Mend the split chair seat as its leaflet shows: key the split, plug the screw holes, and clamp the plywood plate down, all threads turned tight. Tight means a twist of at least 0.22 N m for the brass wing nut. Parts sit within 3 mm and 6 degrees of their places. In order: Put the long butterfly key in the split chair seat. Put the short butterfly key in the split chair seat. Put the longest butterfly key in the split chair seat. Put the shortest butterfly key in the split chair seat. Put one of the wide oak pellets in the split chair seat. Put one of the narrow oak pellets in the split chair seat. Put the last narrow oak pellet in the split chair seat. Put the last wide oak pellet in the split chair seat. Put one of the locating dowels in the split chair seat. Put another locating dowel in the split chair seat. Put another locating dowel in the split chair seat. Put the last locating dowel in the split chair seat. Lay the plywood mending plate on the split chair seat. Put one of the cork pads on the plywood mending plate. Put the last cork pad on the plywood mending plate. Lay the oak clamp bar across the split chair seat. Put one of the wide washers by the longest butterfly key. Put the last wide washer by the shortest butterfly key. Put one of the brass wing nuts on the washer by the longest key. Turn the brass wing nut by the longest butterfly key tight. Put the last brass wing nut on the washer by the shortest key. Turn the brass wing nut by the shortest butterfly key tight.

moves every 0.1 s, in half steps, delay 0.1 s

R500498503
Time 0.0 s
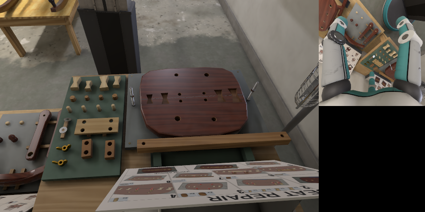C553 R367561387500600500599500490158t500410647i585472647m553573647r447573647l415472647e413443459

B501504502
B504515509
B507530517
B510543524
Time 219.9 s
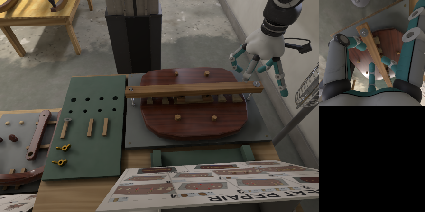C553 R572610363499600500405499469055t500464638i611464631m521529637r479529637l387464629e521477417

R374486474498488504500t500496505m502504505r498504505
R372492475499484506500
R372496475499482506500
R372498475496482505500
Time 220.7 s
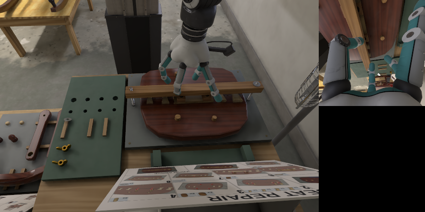C553 R517608351494600497415493447072t500456647i611464631m526536647r474536647l387464629e496465412

R372498475495478506500
R372498475495476506500
R371498473495476506500
R372498475495478506500
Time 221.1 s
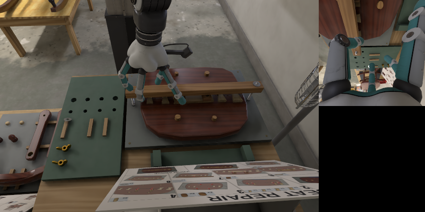C553 R490607345491599492426488434072t500456647i611464631m526536647r474536647l387464629e483463410

R372500475495480504500
R372502475495480504500
R373504472495480504500
R374510474495482504500
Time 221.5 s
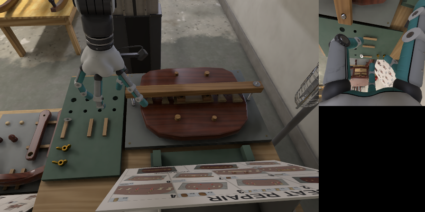C553 R462608339491599487438484423072t500456647i611464631m526536647r474536647l387464629e469464408

R375518476495484504500
R383530477495486504500
R393542477495490504500
R411554481498492504500
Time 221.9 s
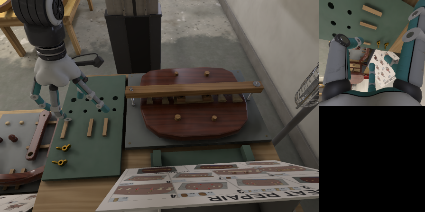C553 R436612333491598483449481416072t500456647i611464631m526536647r474536647l387464629e456470404

R432562488500494503500
R457562492
R475558496498498501500
R490544500
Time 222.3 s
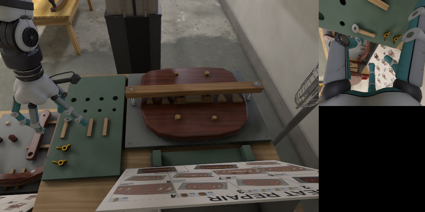C553 R420625329490598482453480414072t500456647i611464631m526536647r474536647l387464629e446482398

R497530502
R500512500
hold
hold
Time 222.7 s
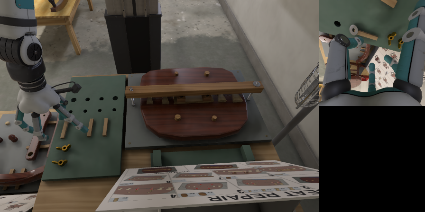C553 R419632329490598482454479414072t500456647i611464631m526536647r474536647l387464629e444487395

hold
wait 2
R502500503
hold
hold
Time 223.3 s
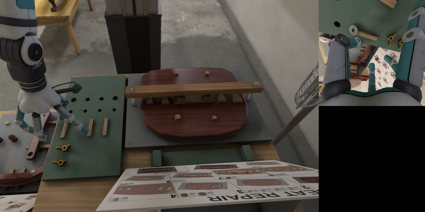C553 R419633329490598482454479414072t500456647i611464631m526536647r474536647l387464629e444487395

hold
R498508501
R497518502
R496522501
R494520499
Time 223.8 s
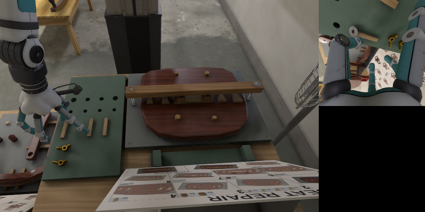C553 R419635329490598482453479414072t500456647i611464631m526536647r474536647l387464629e444489395

R498518501
R500516503
R502508506
R503502510
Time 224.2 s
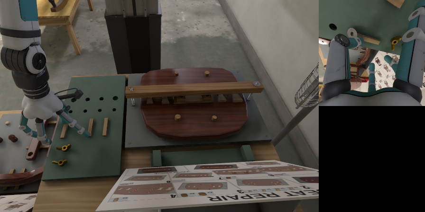C553 R418639328490598482454479414072t500456647i611464631m526536647r474536647l387464629e443493393

R502500513
R503500515
R503498515t500499500
R504498512
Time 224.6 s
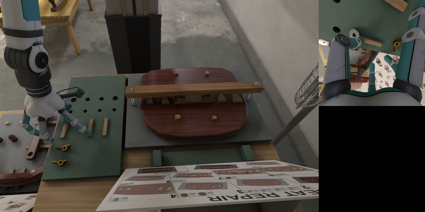C553 R419640331490598482454479414071t500457647i611464631m526536647r474536647l387464629e443492394

R504498512
R502498513
R502500513t500498500
R502502513t500499500
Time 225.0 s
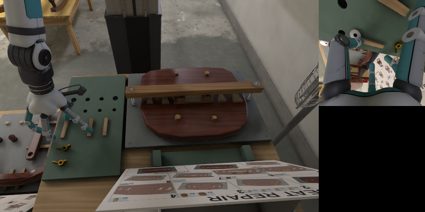C553 R419640333490598482454479414072t500456646i611464631m526536647r474536647l387464629e443491394

R504508512
R503512510t500501500
R504510512
R502504513
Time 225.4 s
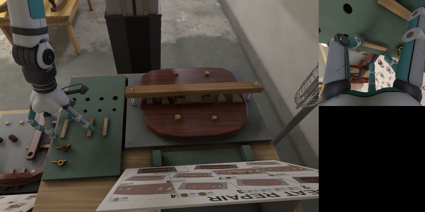C553 R420641335490598482453479414072t500456646i611464631m526536647r474536647l387464629e443491394

R503504510t500497501
R505502506
R509502506t500495502
R511502504t500494502
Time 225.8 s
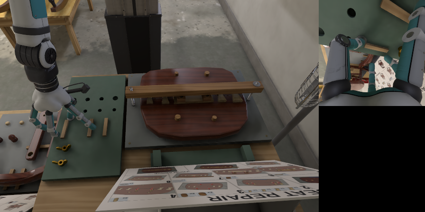C553 R421642337490598482453480414070t500460645i611464631m526536647r474536647l387464629e443491394

R508502504t500493502
hold
Rt500492502
hold
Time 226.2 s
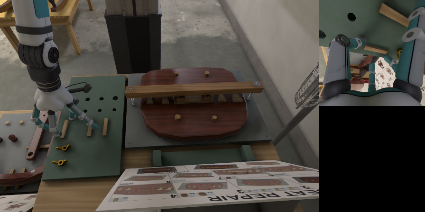C553 R422641337490598482454480414070t500458646i611464631m526536647r474536647l387464629e444490394

Rt500497499i502499498m499498498r501498498
R501498504t500503494m497495494r503495494
R501494504t500507490m496493490r504493490
R498486501t500510489m495493489r505492489
R500482503t500510492m494492492r506492492
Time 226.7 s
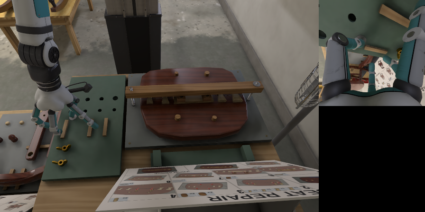C553 R422641337490598482454479414060t500462640i611464631m522531641r478531641l387464629e444490394

R506482511500496500500t500509496m494492496r506492496
R509484518500488500500t500506499m498497499r502497499
R509490518502474499500m498497499r502497499
R506496515505462496500t500503500m498497500r502498500
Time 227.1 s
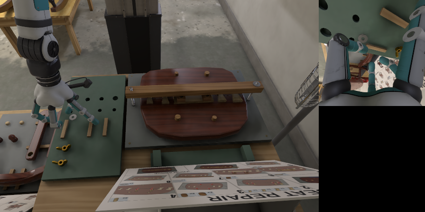C553 R423638339491598481457479412038t500473633i611464631m516522633r484522633l387464629e445486396

R505498514508450497500t500494502i501500499m498497499r502497499l501500501
R505498514509440498500t500498500i502500498m499500500r501500500l500499500
R505498514510432500500t500503499m500500499r500499500
R506500511511430502500t500507497i501500499m499498499r501498499l501500501
